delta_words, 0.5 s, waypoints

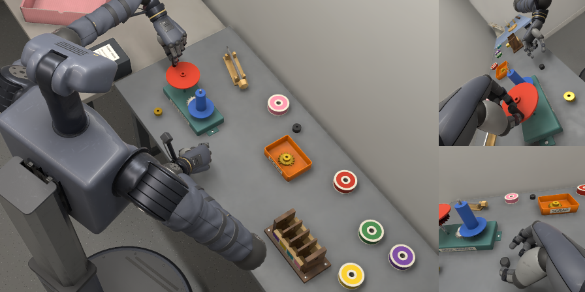R -82 1661 1061, -22 71 66, 95 0 31, 23, tips 15 20 124, 15 73 126, 6 44 74, -10 41 66, -21 40 59. L -146 1583 1345, 15 97 -19, -61 24 76, 3, tips 15 -34 124, 16 -59 126, 7 -45 63, -10 -43 56, -22 -42 51. Base. Camera 1732, 0 84 54, 100 0 0

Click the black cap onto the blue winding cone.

R right 2 down 15 away 7 open 1t501500500i500500500m500500500r500500500l500500500 L right 1 down 6 near 1 cw 1 close 3t504477491i505527488r500500500l501500500 B500500500
